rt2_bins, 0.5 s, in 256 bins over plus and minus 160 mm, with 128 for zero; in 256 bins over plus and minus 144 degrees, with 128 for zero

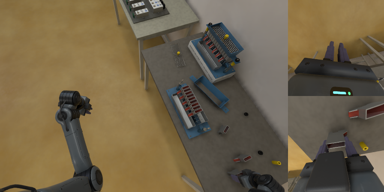R 147 -570 74, 0 0 -100, 43 -90 0, 54. L 360 370 206, 0 0 -100, 100 0 0, 17. Base. Camera 215 9 966, 36 6 -93, 16 -99 0

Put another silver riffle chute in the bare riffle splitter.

0 182 154 174 128 128 129 123 128 128 128 128 128 128 209 128 128 128
